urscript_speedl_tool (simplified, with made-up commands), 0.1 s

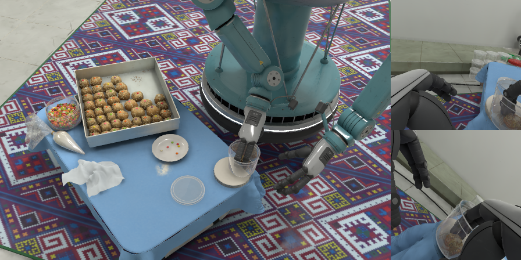R 151 826 695, -10 97 -20, -43 -22 -88, 42, tips 16 20 124, 21 75 125, 4 78 125. L 236 813 642, -74 65 18, 24 1 97, 92, tips 15 7 124, 21 -100 125, 4 -100 125. Camera 851, 1 72 70, 100 -2 0

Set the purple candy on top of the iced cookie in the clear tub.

right: speedl(in_tool([-0.001, -0.001, 0.005, 0.00, 0.00, 0.00]), a=5)
right: rq_move(164)
right: set_thumb([0.000, 0.000, 0.000])
right: set_index([0.000, 0.000, 0.000])
right: set_middle([0.000, 0.000, 0.000])
left: speedl(in_tool([0.000, 0.000, 0.000, 0.00, 0.00, 0.00]), a=5)
left: rq_move(11)
left: set_thumb([0.000, 0.000, 0.000])
left: set_index([0.000, 0.000, 0.000])
left: set_middle([0.000, 0.000, 0.000])
